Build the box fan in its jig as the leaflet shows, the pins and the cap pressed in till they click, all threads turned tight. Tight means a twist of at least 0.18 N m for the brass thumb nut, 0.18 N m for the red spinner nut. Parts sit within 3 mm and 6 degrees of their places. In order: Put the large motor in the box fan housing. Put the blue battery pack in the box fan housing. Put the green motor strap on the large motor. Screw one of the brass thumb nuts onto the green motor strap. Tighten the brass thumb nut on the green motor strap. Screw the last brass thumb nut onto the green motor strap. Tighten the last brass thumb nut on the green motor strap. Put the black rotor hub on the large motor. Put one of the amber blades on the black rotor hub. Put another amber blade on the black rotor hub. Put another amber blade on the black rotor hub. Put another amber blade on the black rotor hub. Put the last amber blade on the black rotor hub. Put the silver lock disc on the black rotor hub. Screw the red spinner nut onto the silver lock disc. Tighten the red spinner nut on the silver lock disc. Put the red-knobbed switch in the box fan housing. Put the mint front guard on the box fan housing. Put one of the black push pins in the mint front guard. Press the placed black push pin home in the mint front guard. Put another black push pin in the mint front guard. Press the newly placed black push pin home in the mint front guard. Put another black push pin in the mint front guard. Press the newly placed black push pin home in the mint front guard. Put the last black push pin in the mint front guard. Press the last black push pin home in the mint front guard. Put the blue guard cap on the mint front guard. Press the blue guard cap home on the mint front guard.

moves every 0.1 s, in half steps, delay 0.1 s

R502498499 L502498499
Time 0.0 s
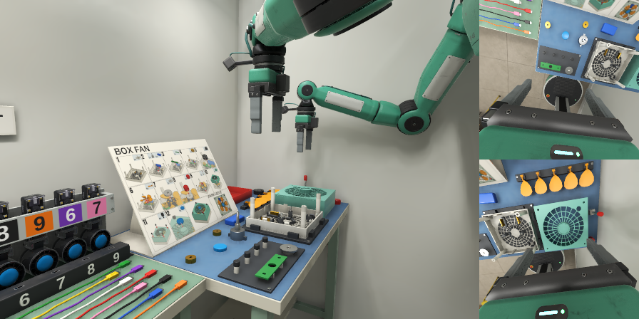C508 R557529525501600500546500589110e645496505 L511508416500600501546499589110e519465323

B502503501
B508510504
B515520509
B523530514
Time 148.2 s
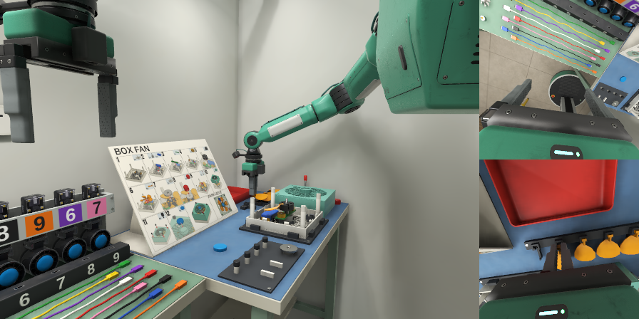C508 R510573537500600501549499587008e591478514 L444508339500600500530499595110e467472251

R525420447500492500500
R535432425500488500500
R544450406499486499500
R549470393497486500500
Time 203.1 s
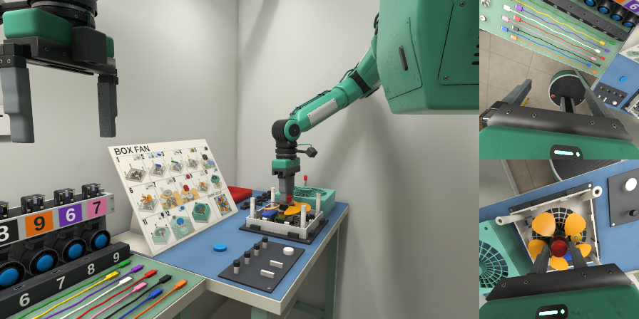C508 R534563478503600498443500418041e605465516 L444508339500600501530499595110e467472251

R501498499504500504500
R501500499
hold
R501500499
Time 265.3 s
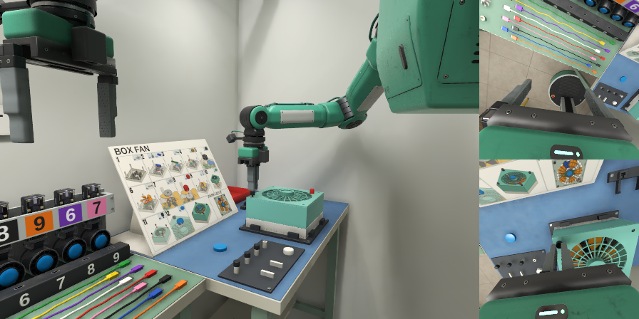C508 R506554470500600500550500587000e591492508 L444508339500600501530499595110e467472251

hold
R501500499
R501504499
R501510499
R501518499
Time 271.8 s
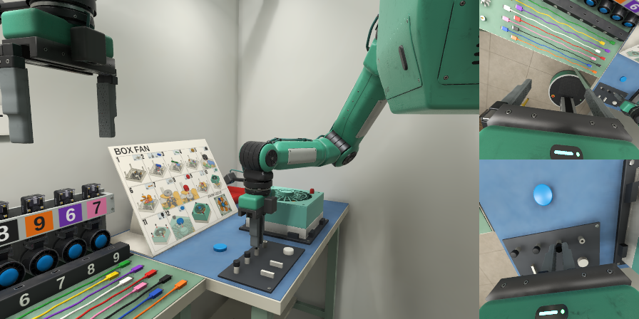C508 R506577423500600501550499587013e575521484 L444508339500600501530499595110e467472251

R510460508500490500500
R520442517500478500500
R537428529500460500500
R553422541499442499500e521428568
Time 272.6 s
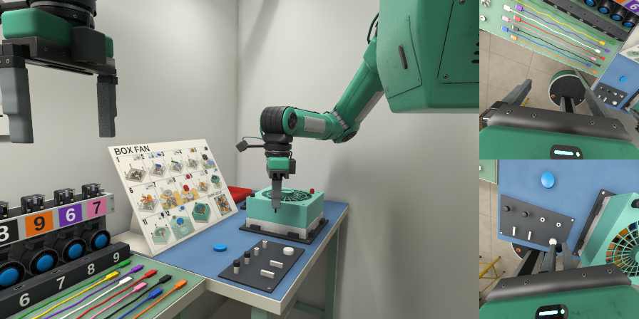C508 R521555434500600500495500600013e583501502 L444508339501600501530499595110e467472251

R574494557500416500500
R566498551499424499500
R552502539500440500500
R538506527500458500500
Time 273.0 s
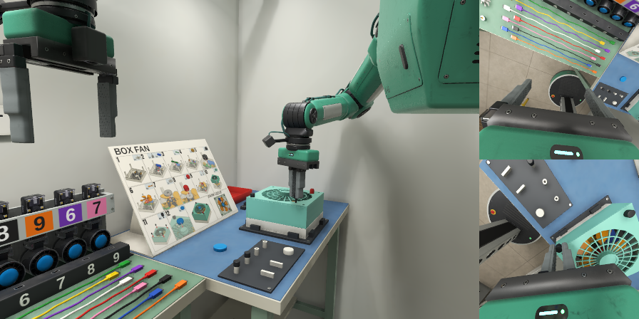C508 R536553446500600500440500580013e598481512 L444508339500600501530499595110e467472251

R522504515500474500500
R511502506500488500500
hold
R501500499
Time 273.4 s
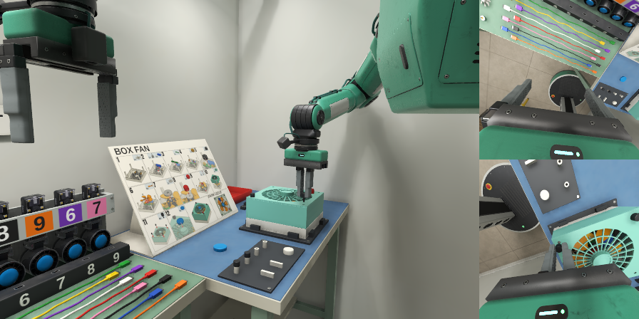C508 R541554450500600500424500565013e604473514 L444508339500600501530499595110e467472251

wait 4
R500498497
hold
hold
hold
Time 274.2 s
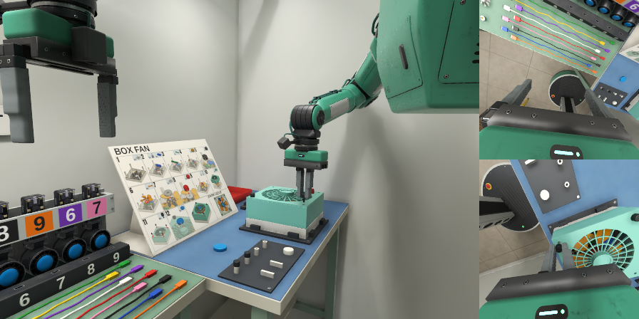C508 R541554450500600500424500565013e603474514 L444508339500600501530499595110e467472251

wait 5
R501506499
R503512500
R501512499
R501508499
R501508499
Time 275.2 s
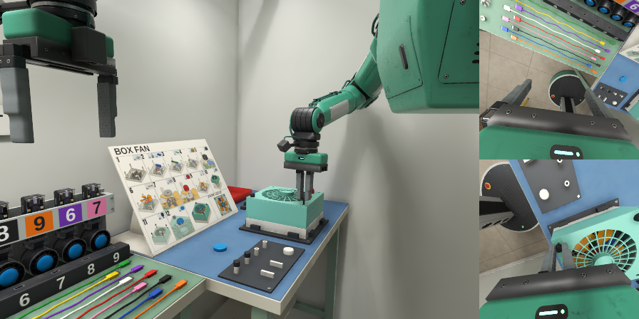C508 R541556450500600500424500565013e603475513 L444508339500600501530499595110e467472251

R501510499
R501512499
R501512499
hold
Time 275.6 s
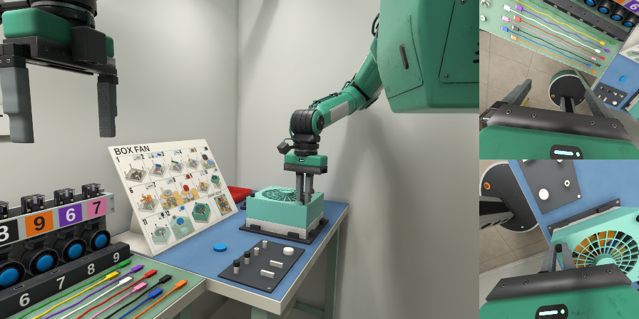C508 R541557450500600500424500565013e603475513 L444508339500600501530499595110e467472251

hold
R501502499
R501500499500500500511
R501498499
hold
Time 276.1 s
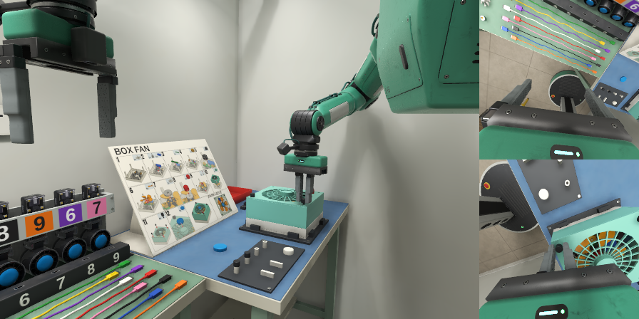C508 R541557450500600500424500565024e603476513 L444508339501600501530499595110e467472251

hold
R501496499
R501484499
R501474499
R501480499
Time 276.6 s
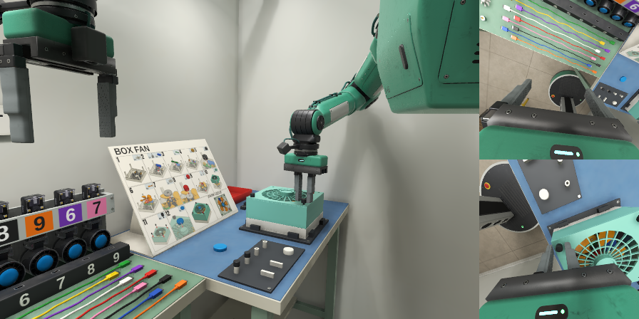C508 R541556450500600500424500565024e603475513 L444508339500600501530499595110e467472251

hold
R503498500
R503498500500500500476
R501498499
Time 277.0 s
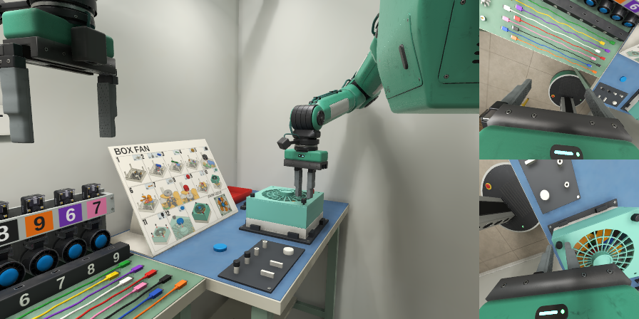C508 R541554450500600500424500565024e603474514 L444508339500600501530499595110e467472251

hold
hold
R501500499
R501504499
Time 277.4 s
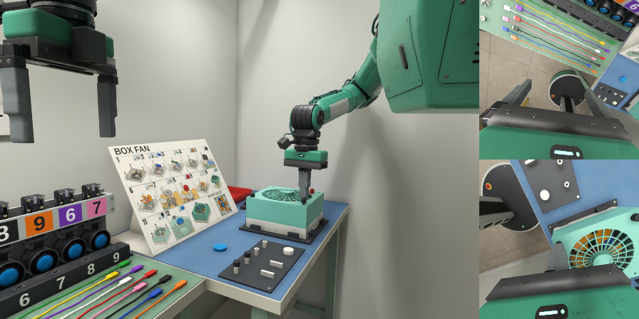C508 R541554450500600500424500565000e603474514 L444508339500600501530499595110e467472251

R501510499
R501518499
R501524499
R503532497
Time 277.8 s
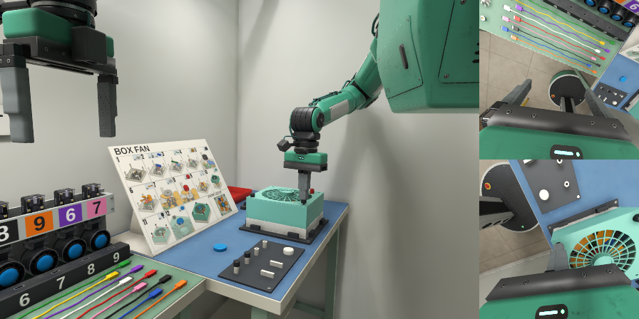C508 R541555450500600500424500565000e603475513 L444508339500600501530499595110e467472251

R504538499
R503532500
hold
hold
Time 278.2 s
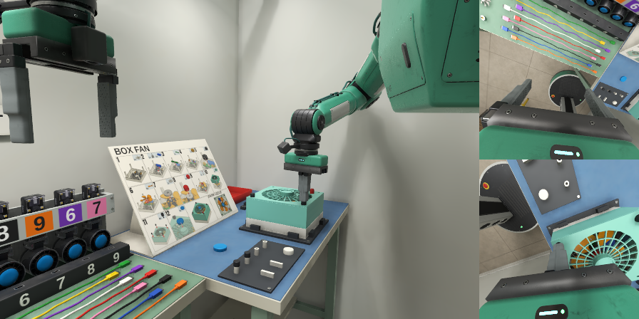C508 R541557450500600501424499565000e603475513 L444508339500600501530499595110e467472251

hold
R503514500
R503498500
R501488499
R500482497500502500500
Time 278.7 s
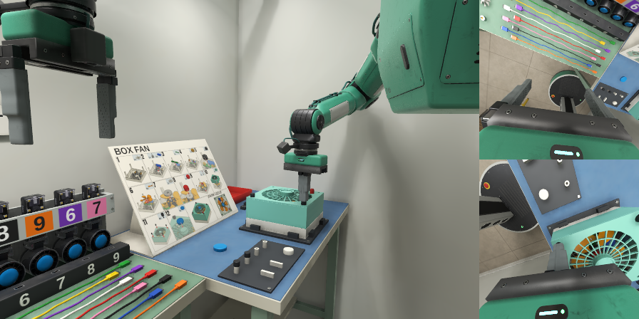C508 R541557450500600500424500565000e603475513 L444508339501600501530499595110e467472251

R494484487500510500500
R480488475500522500500
R458494457500542500500
R438502443500560500529
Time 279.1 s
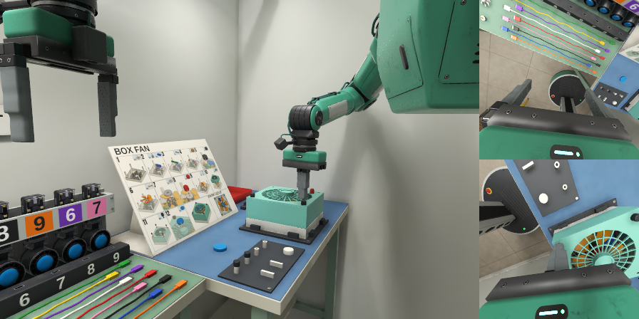C508 R539554448500600500429500571000e601478513 L444508339500600501530499595110e467472251

R423516427500574500500e410614452
R415528418503582500500
R411544414503588500500
R411558414501590501500
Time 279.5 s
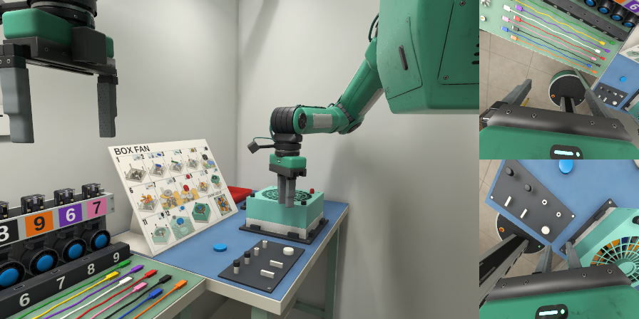C508 R523557434501600500472500596029e585500503 L444508339500600500530499595110e467472251

R417566418501586501500
R425562427501576501500
R444546445500558503500
R461530463500540503500
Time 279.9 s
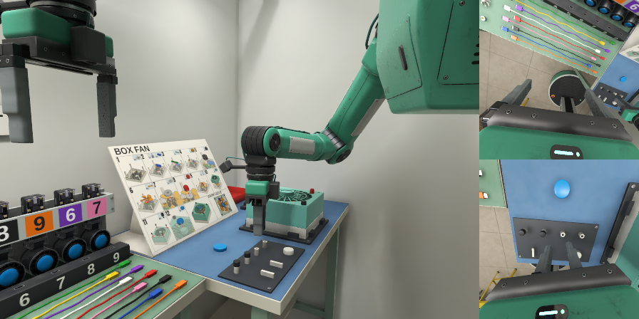C508 R506570418501600501531499595029e570522483 L444508339500600501530499595110e467472251

R480516481499524501500
R492506491499512501500
R499502499
R500500500
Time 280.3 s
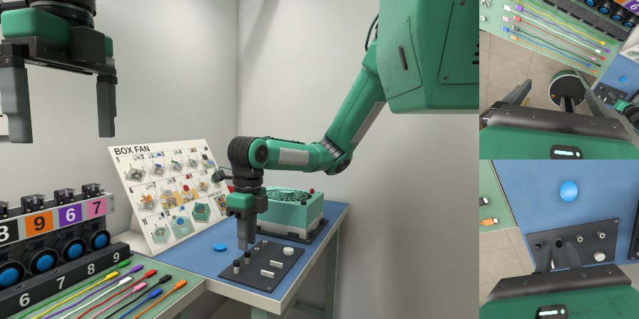C508 R500574412501600501550499587029e567527475 L444508339500600501530499595110e467472251

hold
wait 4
R503498503
hold
hold
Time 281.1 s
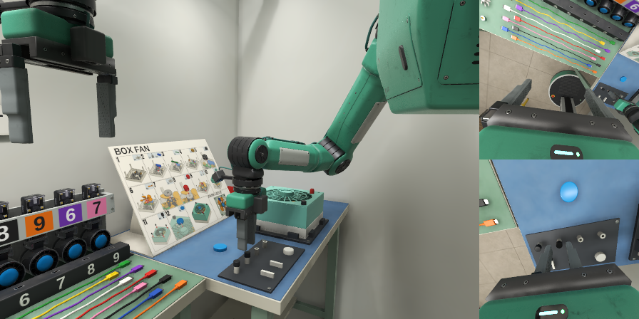C508 R500574413500600500550500587029e567527475 L444508339501600501530499595110e467472251

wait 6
R503504497
R503510497
R506518497
R504522499
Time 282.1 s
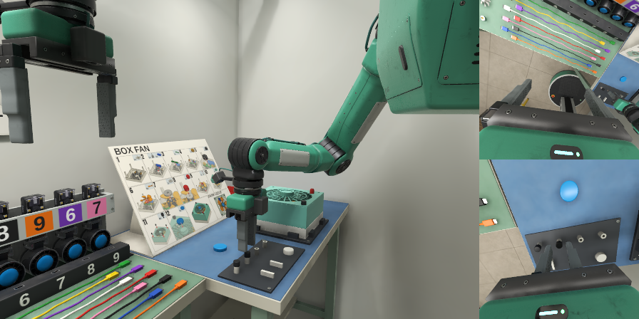C508 R500575412500600500550500587029e568527475 L444508339500600501530499595110e467472251

R504522499
R503514500
R503506500
hold
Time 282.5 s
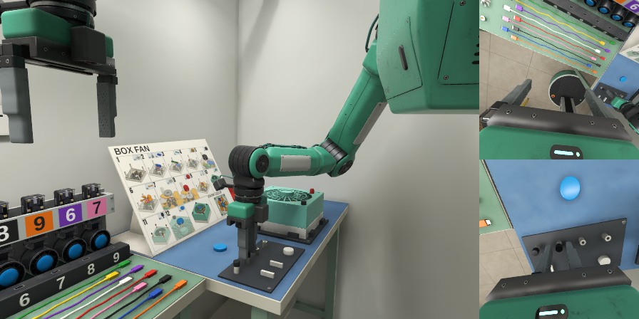C508 R500579412500600500550500587029e569528474 L444508339500600501530499595110e467472251

hold
R503500500500500500471
hold
hold
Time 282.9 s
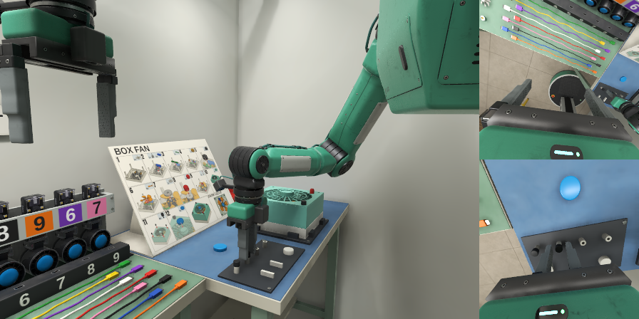C508 R500580412500600500550500587016e569528474 L444508339500600501530499595110e467472251

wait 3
R501494499
R501488499
R503484500
R501482501
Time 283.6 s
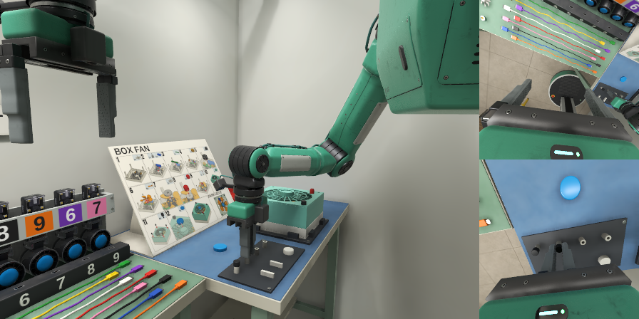C508 R500579412500600501550499587013e569528474 L444508339501600501530499595110e467472251

R501480501
R503474503e488490508
R505460512
R507442523
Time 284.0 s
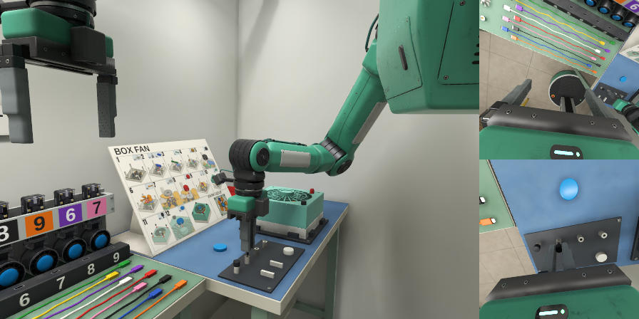C508 R501575412500600500550499587013e568527475 L444508339500600501530499595110e467472251

R515428546
R521422568
R526430590
R528444602
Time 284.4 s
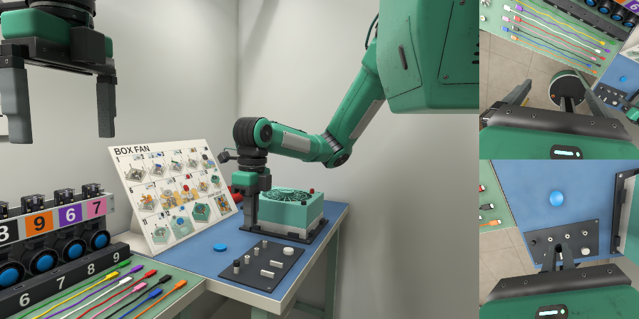C508 R503561421500600500550500587013e570521483 L444508339501600501530499595110e467472251

R530462608
R532478612
R533492613
R533498613
